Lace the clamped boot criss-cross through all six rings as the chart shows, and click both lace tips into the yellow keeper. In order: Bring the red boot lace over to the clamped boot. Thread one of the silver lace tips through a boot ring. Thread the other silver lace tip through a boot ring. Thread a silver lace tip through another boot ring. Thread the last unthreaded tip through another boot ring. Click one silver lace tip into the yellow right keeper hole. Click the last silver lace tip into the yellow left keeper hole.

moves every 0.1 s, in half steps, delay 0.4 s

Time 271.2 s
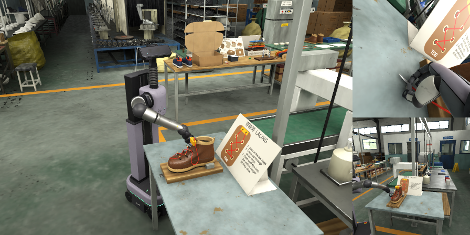C526 R529743605500600500594500466000t514531590i516544591m506536558r492534552e441664607

R508474529503500499500
R517470553505500499500
R525468571505502499500
R527468582507502497500
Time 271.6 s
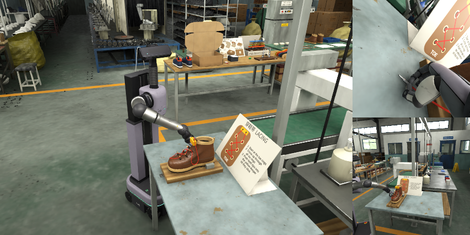C526 R529743605500600500594500466000t514531590i516544591m506536558r492535551e441663608

R528468585507502497500
R528470585507502497500
R527470587508502498500e533492511
R528470585508502498500
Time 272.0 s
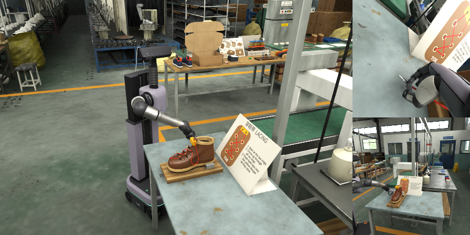C526 R532738615501600503594500465000t514531590i516544591m506536558r492535551e443661609

R527470582508502498500
R526466577507502497500
R519454561507504497500
R513438541507508497500
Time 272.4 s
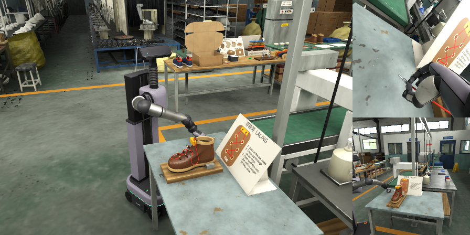C526 R537733628502600507593500464000t514531590i516544591m506536558r492535551e448659611

R499414502504512498500
R488392467501514498500e453460504
R471386433499516502500e431466498
R458390411496516502500e420476493
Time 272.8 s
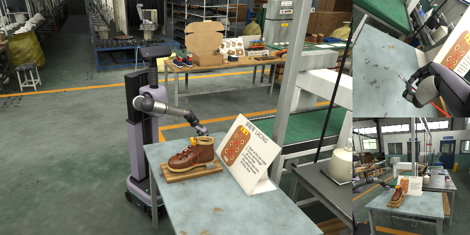C526 R540727638504599511592500462000t514531590i516544591m506536558r492535551e452655613

R447402395495516504500
R439412385495516504500
R434420378495516504500
R432422377492516505500e425504496
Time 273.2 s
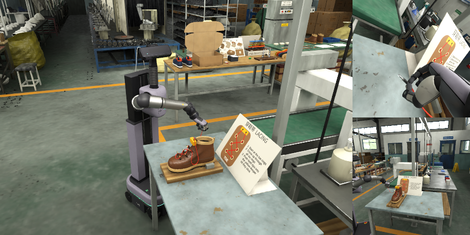C526 R537710630505599510589500454000t514531590i516544591m506536558r492535551e443650613

R433424375492516505500e436508498
R437426377492516505500t501503499e449508499
R443434381494518506500e464504501
R453442385494522506500e482498503
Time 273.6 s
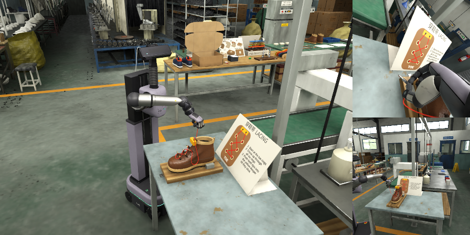C526 R527697611504600507584500447000t514531590i516544591m506536558r492535551e430649612

R463452391494526506500i501497499m500501499r500500499e499496502
R471458393494528506500t501504498m500501498
R476462397494530506500i501496498m500500498r500501498
R481466404492530505500t501505497i501495497m500500498
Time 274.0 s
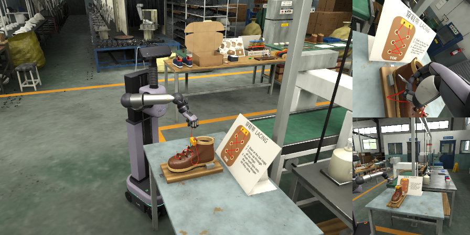C526 R517686591502600503579500439000t514532590i516544591m506536558r492535551e423649612

R486476431m500500498r500501498
R493486461496512502500m500500498
Rt500505498i499496498m500501498
Rt500503499i499498499m500501500
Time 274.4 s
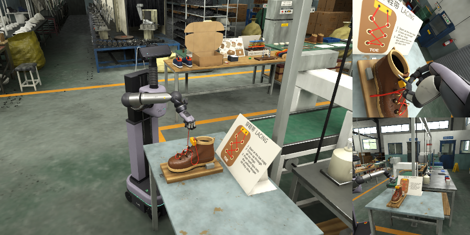C526 R513680574500600501568501427000t515532590i517543591m506537556r492536549e426648613

Rm500500502r500499501
Rr500499502
Rm500499502
hold
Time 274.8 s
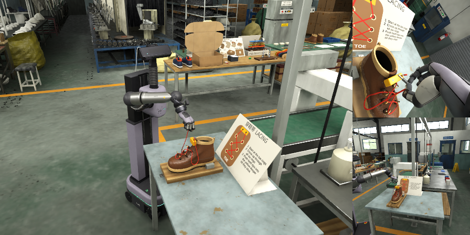C526 R512678569499600499564500424000t514532590i516543592m506538553r492536548e428647613

hold
hold
hold
hold
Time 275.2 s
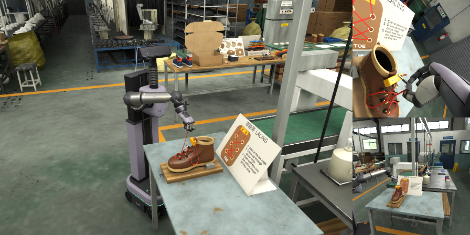C526 R512678569498600499564500423000t514532591i516543592m506537556r492535550e428647613

hold
R506498506481500516500
R511498509463498534500
R515496509450496547500e552466522
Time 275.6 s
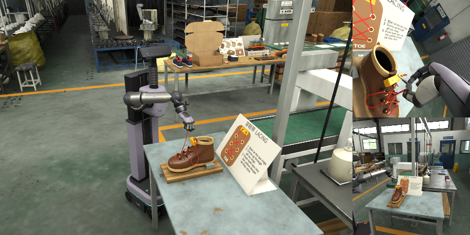C526 R512678569498600499564500423000t514532591i516543592m506537556r492535550e428647613

R517496510444496553500e560466525
R515498509442496556500
R515500509441496555500
R515500509441496555500
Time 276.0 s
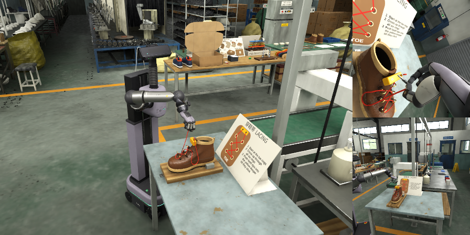C526 R513678569485598485565498424000t514532591i516543592m506537556r492535550e432644615

R515502509441496555500
R514502508441496555500e570488531
R514504508441496555500
R514506508442496556500
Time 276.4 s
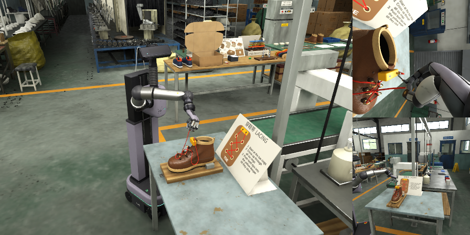C526 R514678569458579456568495427000t514532591i516543592m506537556r492535550e442639620

R512506507443496555500
R510510506453496546500
R509514505463496534500
R505512503479498520500e527514505
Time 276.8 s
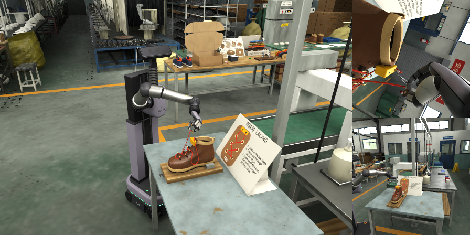C526 R516678569440546434571493430000t514532591i516543592m506537556r492535550e454637625

hold
R499502502495500504500
hold
hold
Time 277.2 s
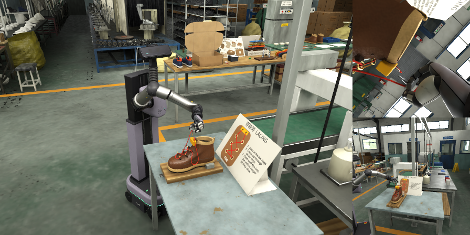C526 R517679569435516426574494433000t514532591i516543592m506537556r492535550e462638628

hold
R501506503495500504500
R499512502490500505500
R501516503490500505500
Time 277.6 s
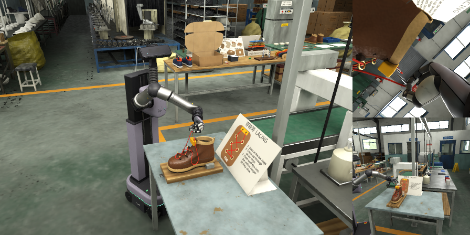C526 R517679569434513426574494433000t514532591i516543592m506537556r492535550e462639628

R501514503
R501510503504500498500
R499506502514500492500
R499504502525500485500
R499500502536500480500
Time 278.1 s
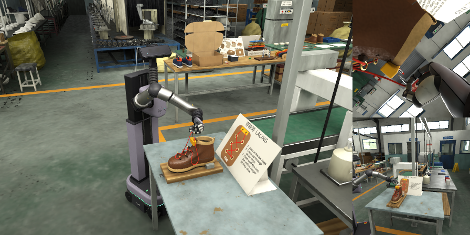C526 R517681569434509425574493434000t514532591i516543592m506537556r492535550e464640628

R499500502542498477500
R497500501543498475500e453496476
R499500502530498481500
hold
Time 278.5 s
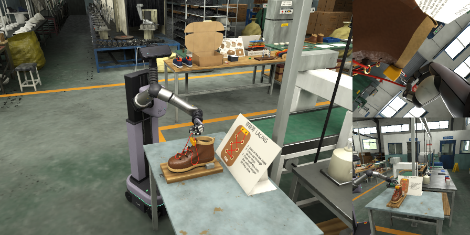C526 R517683569435518426574495433000t514532591i516544592m506537556r492535550e462640627

R502500501508500495500
hold
Rt501504498i501496498
hold
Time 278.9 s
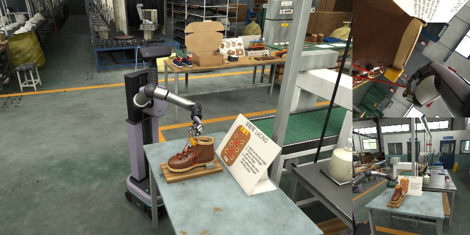C526 R517684569439540432574500433000t514532591i516544592m506537556r492535550e456639624

Rt501507496i501493496
Rt503514492i503487491
Rt504521486i505481485m500500499r500500499
Rt505523483i506480482m500501498
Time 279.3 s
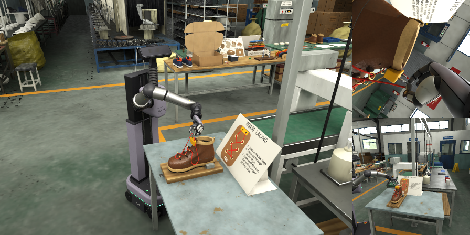C526 R517684569439543433574500433000t514532591i516544592m506537556r492535550e456639624

Rr500501498
R499504502i506479481m500501498
R499510502
R499514502r500500499
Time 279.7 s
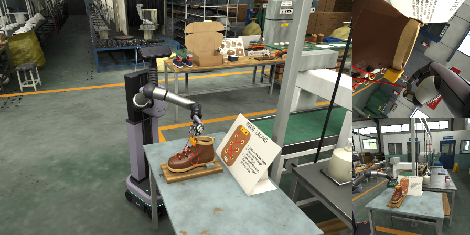C526 R517684569439543433574500433000t514532591i516544592m506537556r492535549e456639624

R501518503
R501520503t504522483i505479482
R501522503
R502522501
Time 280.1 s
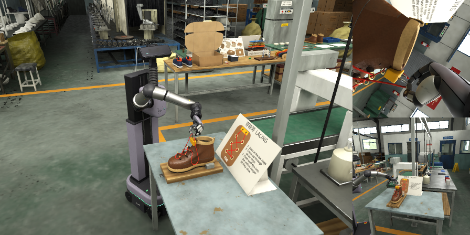C526 R517684569439543433574500433000t514534590i516543592m506538553r492536548e456639624

Rt505522483
Ri506479481
hold
hold
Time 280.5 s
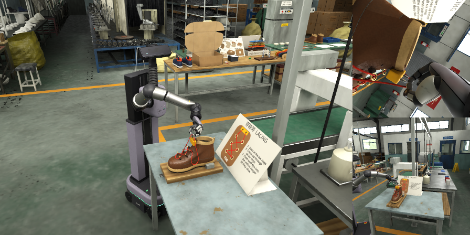C526 R516686569439543433574500433000t514534591i516543592m506538553r492536547e456640624

R502504501t504519486i505481485m500500499
R502496501t503515490i504485489
R503494502t503512493i503488492
R502492501t502510494i502490493
R501494503t502508495i502491494
R501496503t501507497i501493496
